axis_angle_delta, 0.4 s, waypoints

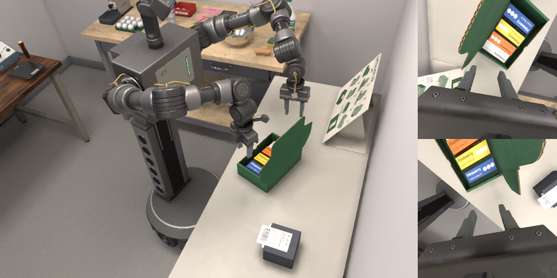R 542 -98 255, -1 0 -100, 94 -33 -1, 50. L 603 178 263, 8 -8 -99, -97 -23 -6, 49. Base. Camera 1085 -848 1292, -48 50 -72, 79 61 -11

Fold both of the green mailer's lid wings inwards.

right position: 8.5 -0.5 -0.8; rotation: 0.00 -0.02 1.00 11.9
left position: 6.4 2.8 -1.5; rotation: 0.24 0.17 -0.95 21.6
base: 0.0 0.0 0.0
